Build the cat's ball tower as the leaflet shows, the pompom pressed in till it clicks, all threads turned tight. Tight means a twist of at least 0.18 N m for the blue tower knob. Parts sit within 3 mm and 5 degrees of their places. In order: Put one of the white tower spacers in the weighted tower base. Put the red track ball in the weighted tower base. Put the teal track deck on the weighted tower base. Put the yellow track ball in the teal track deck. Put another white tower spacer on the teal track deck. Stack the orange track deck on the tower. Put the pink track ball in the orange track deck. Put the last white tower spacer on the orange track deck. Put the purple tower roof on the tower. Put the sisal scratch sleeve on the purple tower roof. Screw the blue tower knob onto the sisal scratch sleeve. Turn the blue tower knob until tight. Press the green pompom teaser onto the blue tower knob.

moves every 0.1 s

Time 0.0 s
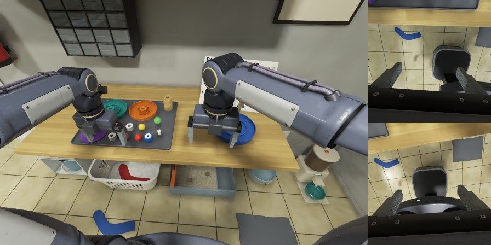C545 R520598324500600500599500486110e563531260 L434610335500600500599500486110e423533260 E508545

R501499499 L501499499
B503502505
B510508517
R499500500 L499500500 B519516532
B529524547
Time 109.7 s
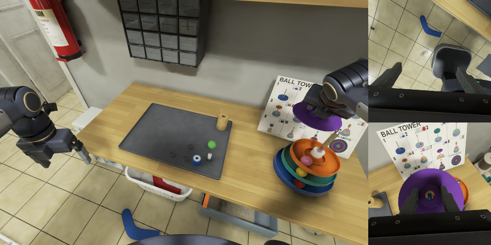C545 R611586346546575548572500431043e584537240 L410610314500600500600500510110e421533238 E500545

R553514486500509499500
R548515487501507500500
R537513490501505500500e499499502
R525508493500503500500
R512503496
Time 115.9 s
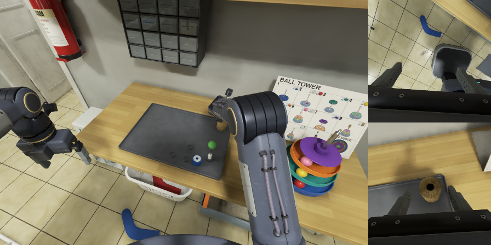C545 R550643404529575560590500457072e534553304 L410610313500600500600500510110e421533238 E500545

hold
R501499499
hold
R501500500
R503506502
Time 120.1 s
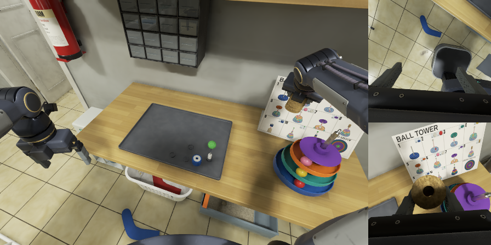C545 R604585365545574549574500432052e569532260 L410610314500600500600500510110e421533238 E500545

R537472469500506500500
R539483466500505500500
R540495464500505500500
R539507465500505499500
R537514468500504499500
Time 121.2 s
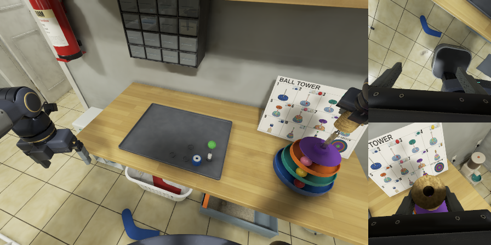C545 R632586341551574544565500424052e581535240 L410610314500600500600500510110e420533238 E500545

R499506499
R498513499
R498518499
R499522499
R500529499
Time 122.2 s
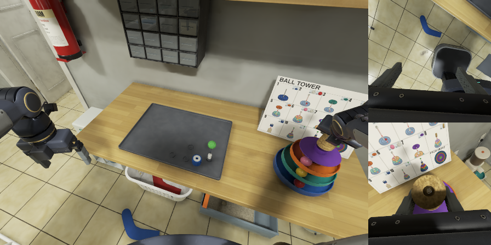C545 R632611341551574544565500424052e577533250 L410610314500600500600500510110e420533238 E500545

R500507499
R499502499
hold
hold
hold
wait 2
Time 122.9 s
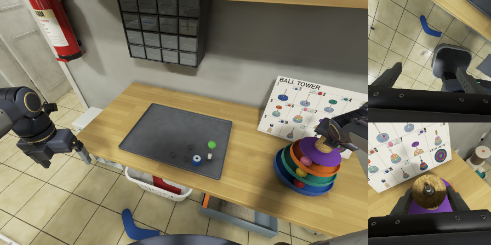C545 R632613341551574544565500424066e576533251 L410610314500600500600500510110e420533238 E500545

R495492495
R488484490
R476482485498495500500
R466486483496490499492e522513459
R463497488495486498500e518512471
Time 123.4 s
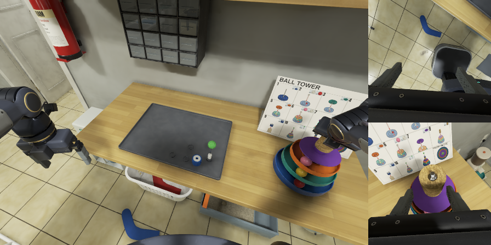C545 R622607336548575545571497429066e583536236 L410610314500600500600500510110e420533238 E500545

R463507493493483498500e512509484
R465512495492483498500
R465514495493482498500
R465514495493482498500
R465513495493482498500
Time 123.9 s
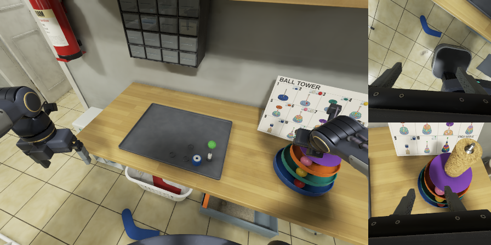C545 R603613333536579549589486457058e588540231 L410610314500600500600500510110e420533238 E500545

R464513495493482498500
R466513494493483498500
R465513494493482498500
R464513494493482498500
R466513494493483498500
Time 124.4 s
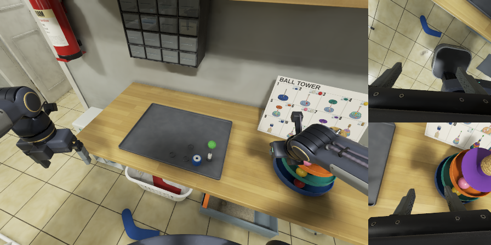C545 R583620330523585548597478491058e588539233 L410610314500600500600500510110e420533238 E500545

R466513494493483498500
R465513494493482498500
R466513494493482498500
R465513493493482498500
R466513493493483498500
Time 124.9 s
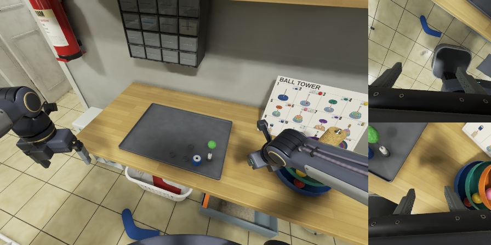C545 R564628327512590542593475527058e584536240 L410610314500600500600500510110e421533238 E500545

R466513493493483498500
R466513494493482499500
R466513493493482499500
R466513493493483498500
R466513493493482498500
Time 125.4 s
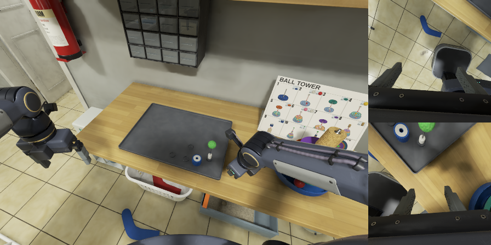C545 R545635324503595532577477559058e574532251 L410610314500600500600500510110e421533238 E500545

R467512493493482498500e473494519
R468512494493483498500
R469512496494483498500
R470513498493482499500
R472512502493483499500
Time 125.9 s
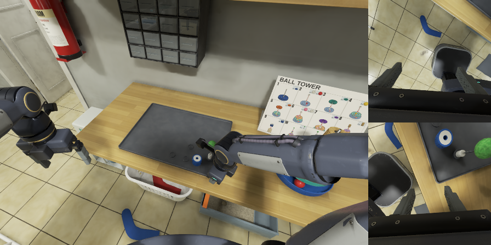C545 R528642322499598519552485584058e559530263 L410610314500600500600500510110e421533238 E500545

R476511508493483498500
R478511514493482498500
R483510524493483498500
R489509533494483498500
R498507542495485499500
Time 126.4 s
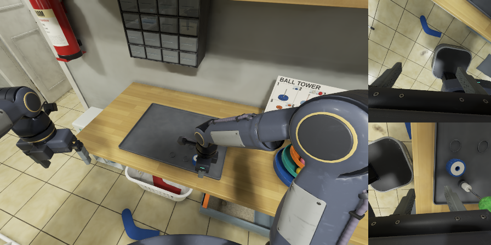C545 R517649333499600505521495598058e548536282 L410610314500600500600500510110e421533238 E500545

R506505546496489499500
R508503537498493499500
R506501524499496500500
R504500511500498500500
R502499503
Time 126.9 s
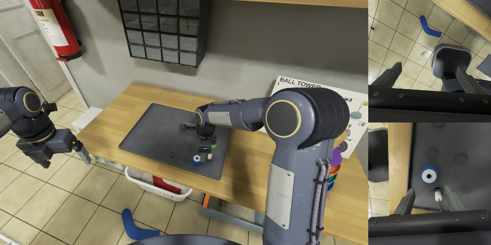C545 R519650350500600500508500600058e547543295 L410610313500600500600500510110e421533238 E500545

hold
hold
R497507500
R493515500
R489523500
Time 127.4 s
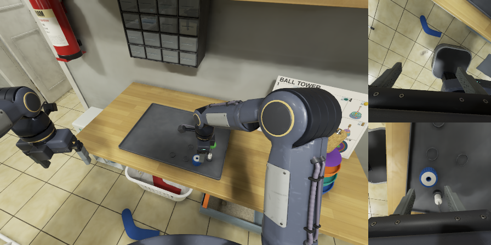C545 R518654351500600500508500600058e546545297 L410610313500600500600500510110e421533238 E500545

R488526499
R492523499
R497516499500500501460
R499509499500500501460
R500503499500500500460
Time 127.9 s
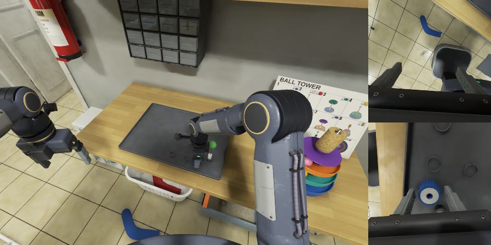C545 R514664351500600500508500600058e542550303 L410610313500600500600500510110e421533238 E500545

hold
R501499500500500500460
R501499500500500500490
R501499499500500500490
R500499499500500500490
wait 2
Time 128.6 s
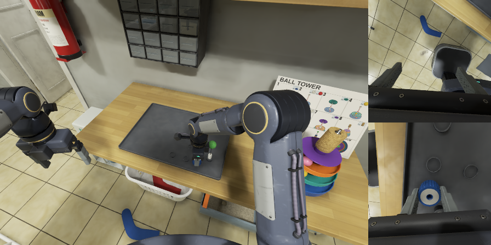C545 R514664351500600500508500600040e541550303 L410610313500600500600500510110e421533238 E500545

hold
R501499499
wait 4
R501490499
R501479498
R502466493501502500500e505483480
R505457487500505500500e508478472
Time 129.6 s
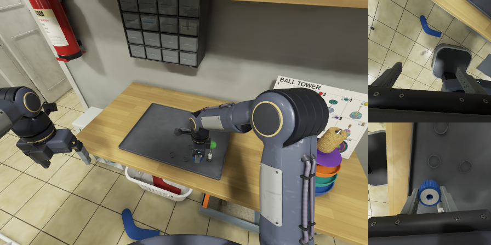C545 R514654349500600500510500599040e543546298 L410610313500600500600500510110e421534238 E500545

R510455480500510500500
R516458477500514500500
R522462479500516500500
R527466483499517500500
R531470488499518500500
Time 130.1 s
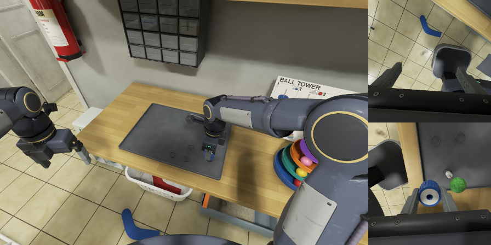C545 R525632339499600500537500593040e553535279 L410610314500600500600500510110e421533238 E500545

R533473492499518500500
R536475495500519500500
R536478498500518499500
R537481500500517499500
R538481502500518500500
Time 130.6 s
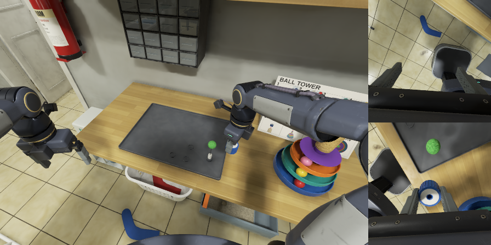C545 R545620338500600500567500574040e563532268 L410610314500600500600500510110e421533238 E500545

R538482501500518500500
R538481501500518500500
R537482501500518500500
R538482502500518500500
R537482502500517499500
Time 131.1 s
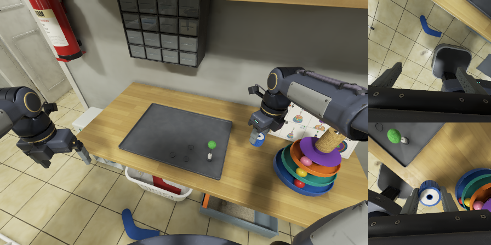C545 R566610339499600500588500547040e569532263 L410610314500600500600500510110e421533238 E500545

R537482502500517499500
R537482501500518500500
R538482501500518500500
R538482501500518500500
R538481502500518500500
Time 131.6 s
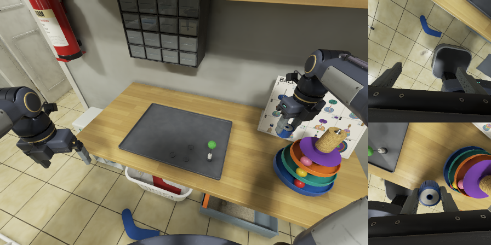C545 R586600340499600500599501514040e571533263 L410610314500600500600500510110e421533238 E500545

R538482502500518500500
R538484501500518499500
R539486500500518499500e498504516
R541488499500518500500
R541492498500518500500
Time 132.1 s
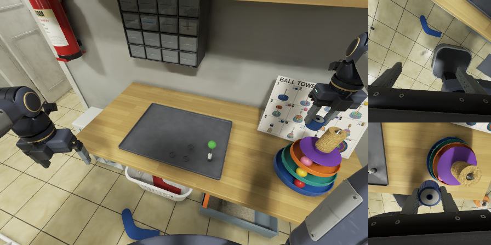C545 R608593341499600500598501480040e571535271 L410610314500600500600500510110e421533238 E500545

R542495498500517500500
R544498497500517500500
R542501496500516499500
R533503496500513499500
R521502497501509500500
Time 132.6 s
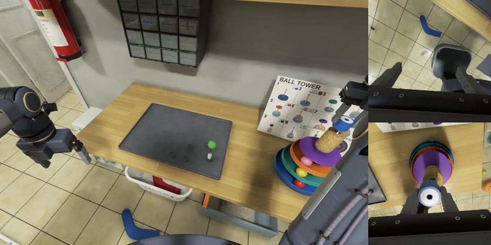C545 R629593339500600500588500453040e576540281 L410610314500600500600500510110e420533238 E500545

R511500498
R503499499500501499500
hold
R499499499500500500500
R499500498
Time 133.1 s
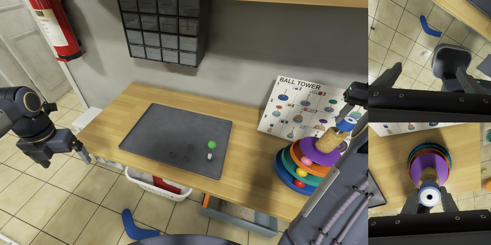C545 R631593339500600500587500451040e577542283 L410610314500600500600500510110e420533238 E500545

R499504499
R498507500
R498508500
R499507499
R500506499
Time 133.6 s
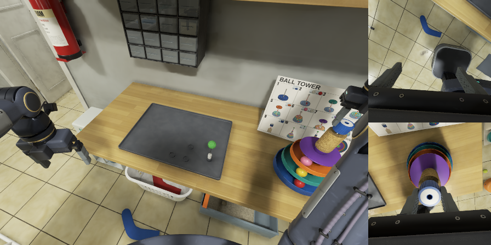C545 R630597340500600500587500451040e577541282 L410610314500600500600500510110e420533238 E500545

R499507499
R499504499
hold
hold
R500499499500500500500
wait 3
R499500499500520500504
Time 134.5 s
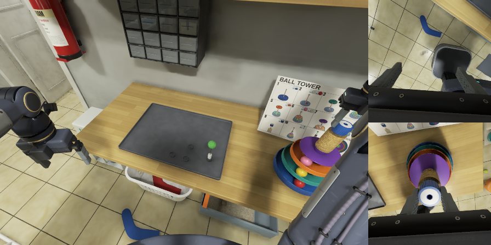C545 R630598340500600500585500447040e577541283 L410610314500600500600500510110e420533238 E500545

R498501499500541500500
R498502499500548500500
R498502499500549501500
R498502499500550501500
R498502499500549501500
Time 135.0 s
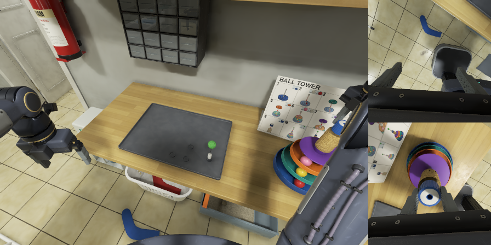C545 R631598340500600500510500400041e574542285 L410610314500600500600500510110e420533238 E500545

R498502499500550501500
R498502500500548501500e491503510
R498502500500548500500
R498502500500549500500
R498502500500550501500
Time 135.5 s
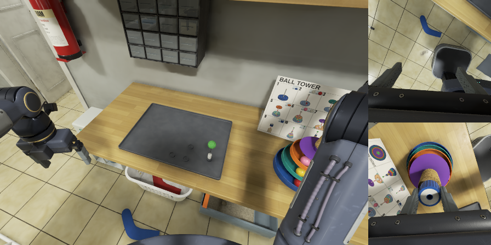C545 R631598339500600500426500432041e570543290 L410610314500600500600500510110e420533238 E500545

R498502500500549501500
R498502501500549500500
R498502501500549500500
R498502501501549500500e491506512
R499502501501549500500
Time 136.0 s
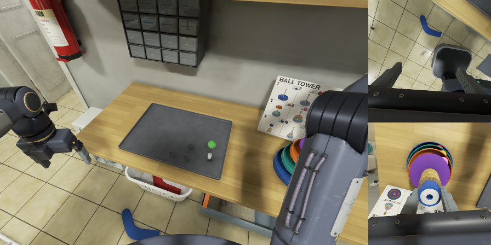C545 R630598339500600500402500520041e566545295 L410609314500600500600500510110e420533238 E500545

R499502501500550500500
R499502501500545500500
R499502501500527500500
R499502501500510500500
hold
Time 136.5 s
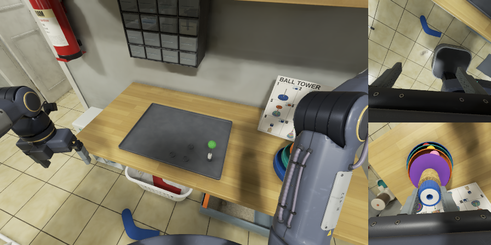C545 R630598339500600500425500566041e564547299 L410609314500600500600500510110e421533238 E500545

hold
R500499499500500500500
hold
hold
hold
R500500499500500500510
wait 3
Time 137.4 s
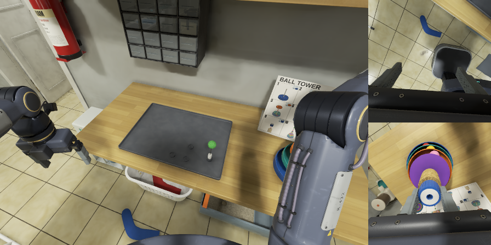C545 R630598339500600500425500567041e564547298 L410609314500600500600500510110e421533238 E500545

hold
R500499499
R500499499500498500500
R500500500501482500500
R499501500501461500500
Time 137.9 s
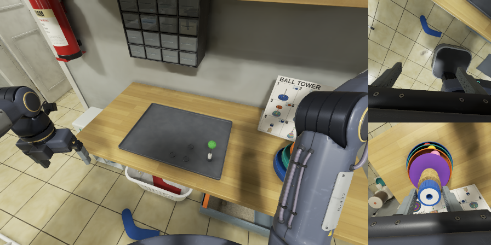C545 R630598339500600500418500557051e565547297 L410609313500600500600500510110e421533238 E500545

R499501499500450500500
R500500499500448500500
R500499499500447500500
R500499499500448500500
R500499499500447500500
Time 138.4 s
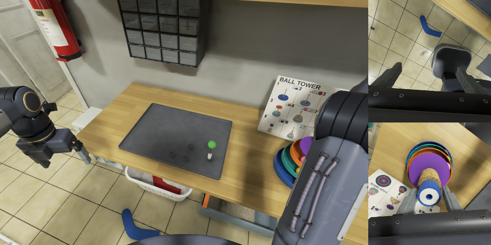C545 R630599340500600500407500464051e569544291 L410609314500600500600500510110e420533238 E500545

R500499499501448500500e506497492
R500499499501447500500
R499499499500448500500
R499499499500448500500
R500499499500447500500
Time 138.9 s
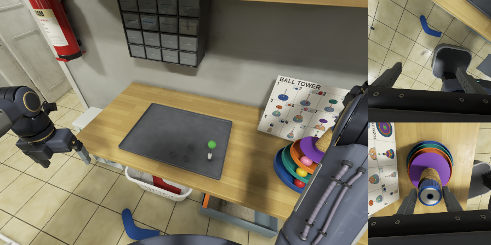C545 R630599340500600500480500402051e573542286 L410609314500600500600500510110e420533238 E500545

R500499498500448500500
R500499498500447500500
R500499499500449500500
R499499500500447500500
R499499499500448500500
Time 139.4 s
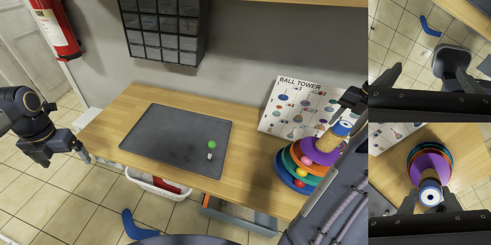C545 R630599340500600500572500430051e577541283 L410609314500600500600500510110e420533238 E500545

R500499498500448500500e503499496
R500500498500447500500
R499500499501447500500
R500499499501448500500
R500498499500448500500
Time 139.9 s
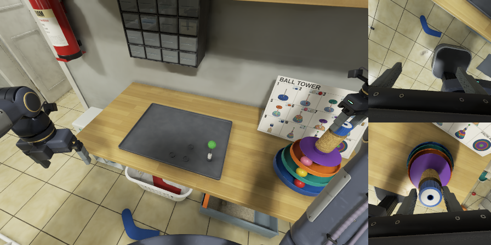C545 R630599340500600500598500522051e580541280 L410610314500600500600500510110e420533238 E500545

R500499499500447499500
R500499499500448500500
R499499499500448500500
R500500499500448500500
R500499499501446500500
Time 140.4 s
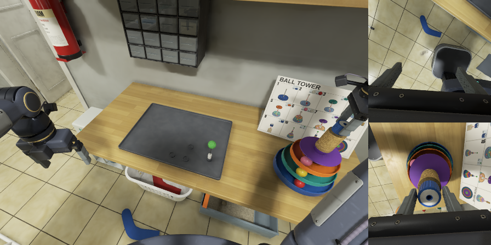C545 R630599340500600500533501594051e583542278 L410610314500600500600500510110e420533238 E500545

R500499499501448500500
R499499499500448500500
R499499499500450499500
R500499499501467500500
R500499498500486500500
